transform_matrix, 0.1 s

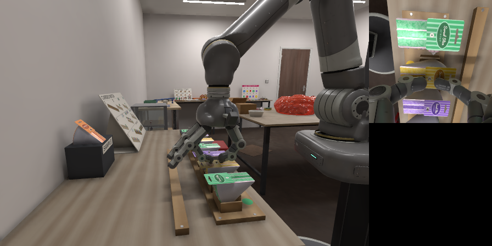R 458 191 867, 2 0 -100, 95 31 2, 12, tips 0 -19 158, 30 123 158, 0 17 160, -30 123 158. Base. Camera 453 682 1071, 18 -96 -19, -98 -18 -1
matrix: -0.313 0.950 0.016 0.458 0.950 0.313 0.004 0.191 -0.001 0.016 -1.000 0.867; gripper: 0.012; thumb: 0.000 -0.019 0.158; index: 0.030 0.123 0.158; middle: 0.000 0.017 0.160; ring: -0.030 0.123 0.158
base: 0.000 0.000 0.000

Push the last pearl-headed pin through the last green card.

matrix: -0.313 0.950 0.016 0.463 0.950 0.313 0.004 0.174 -0.001 0.016 -1.000 0.875; gripper: 0.013; thumb: 0.000 -0.019 0.157; index: 0.030 0.125 0.157; ring: -0.030 0.124 0.158
